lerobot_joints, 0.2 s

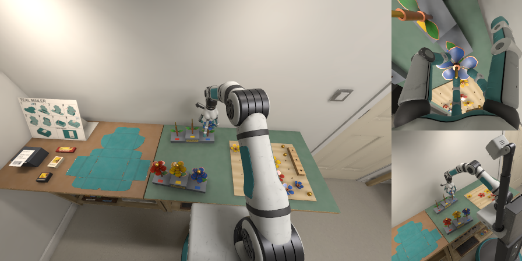R joints -13 50 75 0 55 99, 696 147 163, 0 0 -100, 6 -100 0, 49, tips 0 -32 146, 93 -31 143, 19 26 146, -20 26 146, -102 -33 138. Torso joints 802. Base. Camera 21 193 894, 64 4 -76, 7 -100 0
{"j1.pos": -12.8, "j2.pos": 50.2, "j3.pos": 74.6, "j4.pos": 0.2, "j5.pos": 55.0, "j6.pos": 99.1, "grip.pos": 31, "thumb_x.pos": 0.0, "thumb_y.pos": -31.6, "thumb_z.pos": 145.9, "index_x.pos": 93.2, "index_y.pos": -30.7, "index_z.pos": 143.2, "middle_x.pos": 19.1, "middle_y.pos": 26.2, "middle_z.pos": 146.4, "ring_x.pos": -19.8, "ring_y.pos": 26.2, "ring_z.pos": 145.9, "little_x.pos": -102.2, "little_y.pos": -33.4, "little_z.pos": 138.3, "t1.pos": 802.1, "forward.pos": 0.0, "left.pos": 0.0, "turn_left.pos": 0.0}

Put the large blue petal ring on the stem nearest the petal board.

{"j1.pos": -12.8, "j2.pos": 50.3, "j3.pos": 74.9, "j4.pos": 0.2, "j5.pos": 54.5, "j6.pos": 99.1, "grip.pos": 21, "thumb_x.pos": 0.0, "thumb_y.pos": -27.4, "thumb_z.pos": 144.5, "index_x.pos": 92.8, "index_y.pos": -30.6, "index_z.pos": 143.4, "middle_x.pos": 16.9, "middle_y.pos": 23.0, "middle_z.pos": 145.2, "ring_x.pos": -17.6, "ring_y.pos": 24.0, "ring_z.pos": 144.8, "little_x.pos": -102.4, "little_y.pos": -33.5, "little_z.pos": 138.5, "t1.pos": 802.2, "forward.pos": 0.0, "left.pos": 0.0, "turn_left.pos": 0.0}
